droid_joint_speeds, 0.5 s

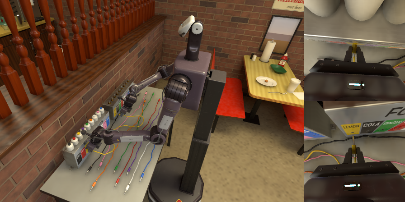R joints 45 22 -76 77 -41 -53 110, 541 -43 842, 43 1 -90, 2 -100 0, 13. L joints 8 7 17 78 -23 -61 7, 571 356 842, 43 1 -90, 3 -100 0, 13. Torso joints 860. Base. Camera -48 1010 1878, 24 -76 -60, -94 -34 5

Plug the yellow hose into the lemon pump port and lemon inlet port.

[0.09, -0.09, -0.04, -0.21, 0.06, 0.12, -0.07, 1.00, 0.00, 0.00, 0.00, -0.01, 0.01, 0.01, 0.00, 1.00, 0.002, 0.000, 0.000, 0.000]
